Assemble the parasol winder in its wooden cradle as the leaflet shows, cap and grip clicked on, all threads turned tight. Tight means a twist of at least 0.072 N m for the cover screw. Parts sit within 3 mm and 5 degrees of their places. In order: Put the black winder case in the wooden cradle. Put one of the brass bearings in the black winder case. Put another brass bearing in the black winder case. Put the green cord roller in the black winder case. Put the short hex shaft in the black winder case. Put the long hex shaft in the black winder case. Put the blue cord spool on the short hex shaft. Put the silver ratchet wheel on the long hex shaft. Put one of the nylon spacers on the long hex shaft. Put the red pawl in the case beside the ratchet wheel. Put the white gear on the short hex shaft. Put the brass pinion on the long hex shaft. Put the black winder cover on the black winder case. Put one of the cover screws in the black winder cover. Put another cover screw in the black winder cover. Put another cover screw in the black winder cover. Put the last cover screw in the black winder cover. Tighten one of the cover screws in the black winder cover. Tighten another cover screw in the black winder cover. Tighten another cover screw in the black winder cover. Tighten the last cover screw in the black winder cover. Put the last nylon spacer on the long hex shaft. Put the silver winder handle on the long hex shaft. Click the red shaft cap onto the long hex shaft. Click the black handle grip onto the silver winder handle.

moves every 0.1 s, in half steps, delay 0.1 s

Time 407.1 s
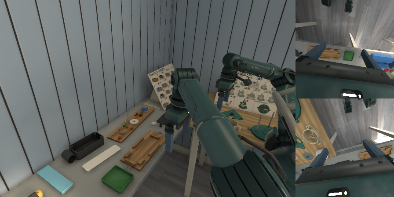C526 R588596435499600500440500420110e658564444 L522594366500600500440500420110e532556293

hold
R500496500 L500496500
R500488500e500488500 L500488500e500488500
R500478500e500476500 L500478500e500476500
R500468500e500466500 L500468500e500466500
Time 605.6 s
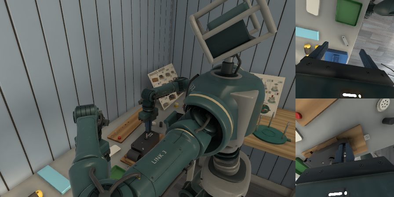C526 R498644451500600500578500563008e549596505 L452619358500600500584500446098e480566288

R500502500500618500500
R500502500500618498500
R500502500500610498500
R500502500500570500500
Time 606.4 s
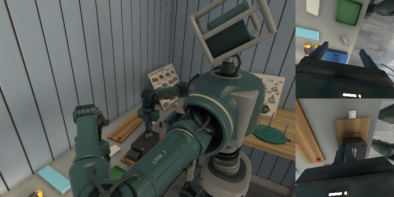C526 R498644451500600500592500462008e551604502 L452619358500600500584500446098e480566288

R500502500500500500507
hold
R500500500
R500486500 L499488508
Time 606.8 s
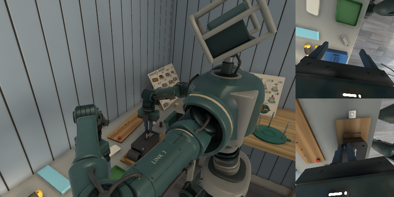C526 R498645451500600500592500462015e551604502 L452619358500600500584500446098e480566288

R500462500 L498468524500496500500
R501432504500496500500e483454516 L495464554500488500460e457454540
R507406509500490500500e481414529 L491480592500478500460e436432573
R519398523500478500500e497390542 L489494618500474500460e427428600
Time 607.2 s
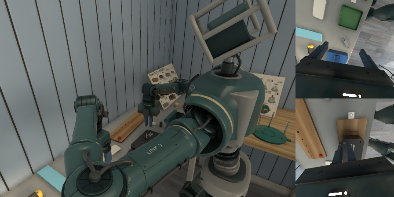C526 R498634451500600500593500464015e549600503 L451613366500600500587500451094e476561292

R532402538500464500500e524384551 L492502626500472500460e431438614
R550422557500446500500e556390556 L492500626500472502460e442448620
R565450571500430500500e588424555 L491500628502472502460e454458624
R574476581500420498500e607468550 L491500628502472500460
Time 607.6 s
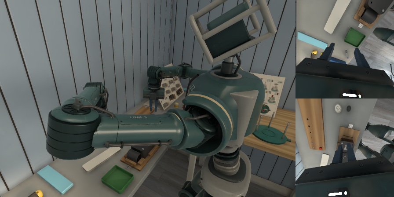C526 R506615460499600501600501495015e554576513 L450613393500600499595500470058e462547316

R577492585500416498500e617490539 L492500626502472500468
R577498585500414500500 L490502626502472500500
R577500585500414500500 L490506626502474500500
R577502585500414498500 L491520620502474500500
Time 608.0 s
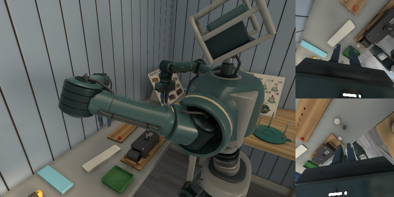C526 R523613478499600500584501554015e579572522 L448614420500600500600500491023e456543343

R579502588500414498500 L490538612502476502500
R572504580500420500500 L493558596502480502500
R564510569500430500500 L494578578500482500500
R545518550500450500500 L493592554500488500500e508552566
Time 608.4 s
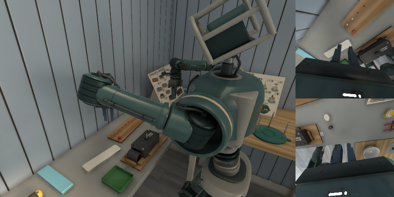C526 R539614496499600500539501592015e607571521 L447623443500600500600500507022e456548368

R520528526500474500500 L493596531502492502500e505550545
R507526507502490498500 L495586515e503544529
L497564506
R500502500500500500500 L498536502
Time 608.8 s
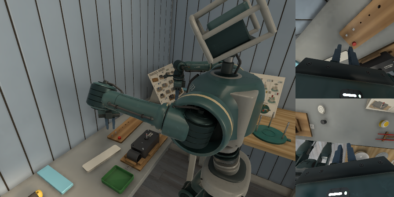C526 R544619501500600500522500598015e617570518 L446642449500600500599500513022e458559379

L500516500
L500504498500500500500
hold
hold
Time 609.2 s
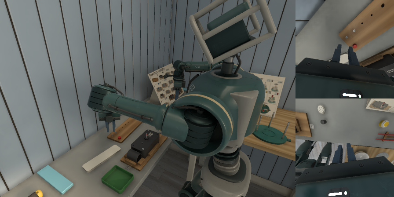C526 R544619501500600500522500597015e617570518 L446645449500600500599500513022e458562380

hold
L500516514
L498534528
L499542528
L500540522
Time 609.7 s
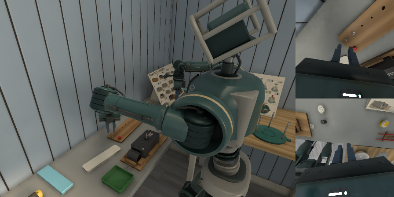C526 R544619501500600500522500597015e617570518 L446648452500600500599500513022e459565383

L500538512
L499532504
L498518500
hold
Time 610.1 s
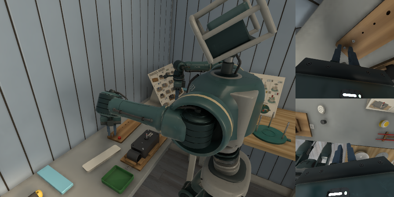C526 R544619501500600500522500597015e617570518 L446656455500600500599500513022e462571388

hold
L500498500500500500478
hold
L500500500
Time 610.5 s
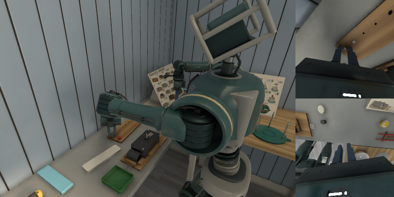C526 R544619501500600500522500597015e617570518 L446657455500600500599500513015e462572388

hold
hold
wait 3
L502470500
L502436498500496500500
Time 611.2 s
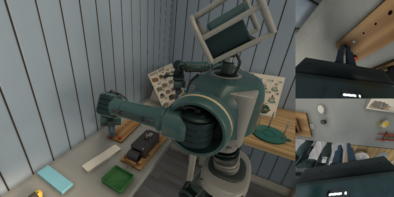C526 R544619501500600500522500597015e617570518 L446657455500600500599500513008e462572388

L507404493500484500500
L519394481500466500500
L534414465500436500500
L549448449500408498500e492430450
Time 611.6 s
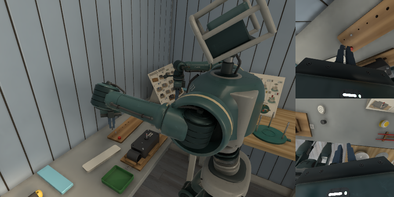C526 R544619501500600500522500597015e617570518 L448639453499600500597501525008e459559382

L556478442500394498500
L558492441500388498500
L560500439500388498500
L560502439500386500500
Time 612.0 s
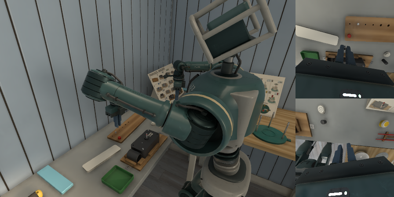C526 R544619501500600500522500597015e617570518 L459632441499600501555500584008e458546372

L560502439498384500500e514448476
L560500439500384498500
L556502440500392498500e507470471
L551508445500402498500e503484478
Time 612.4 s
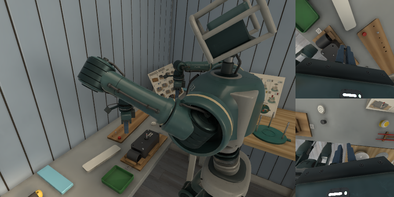C526 R544619501500600500522500597015e617570518 L472632428499600500474499597008e461535366

L534522465498432500500e501494496
L517532484498466500500e500506512
L505528495
hold
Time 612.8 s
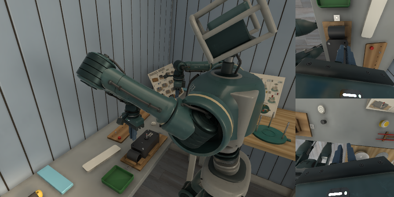C526 R544619501500600500522500597015e617570518 L480636420500600500430500571008e461534364

hold
hold
L499502504
L497504504
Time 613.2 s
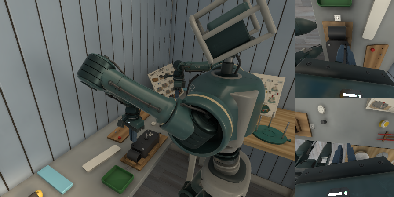C526 R544619501500600500522500597015e617570518 L480637419500600499430500571008e461534365

L498510502
L500516500
L500518500
L500516502
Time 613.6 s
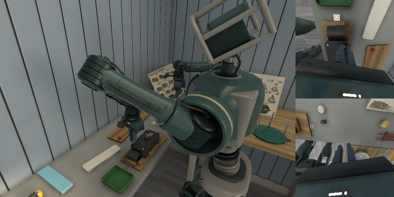C526 R544619501500600500522500597015e617570518 L479639420500600499430500571008e460536366

L500512500
L500510500e492514497
hold
hold
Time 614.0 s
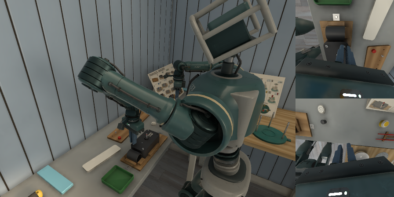C526 R544619501500600500522500597015e617570518 L479641420500600500430500571008e460537367

L500506500
L500502500
L498500500
hold
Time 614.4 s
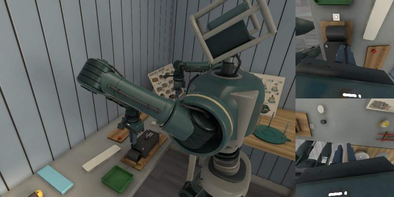C526 R544619501500600500522500597015e617570518 L479641420500600499430500571008e459538366

hold
L500500498
hold
L502500498
L504500501
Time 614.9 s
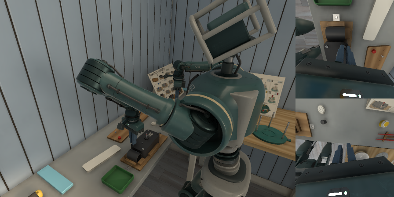C526 R544619501500600500522500597015e617570518 L479641420500600500430500571008e459538366

L504500503
L501500504
L497502504
hold
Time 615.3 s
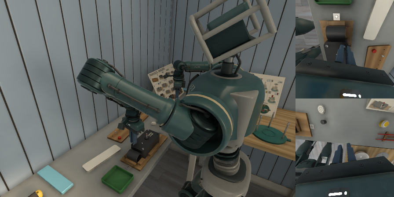C526 R544619501500600500522500597015e617570518 L480641420500600499430500571008e459538366

L496500499
hold
L500500498
L502502498
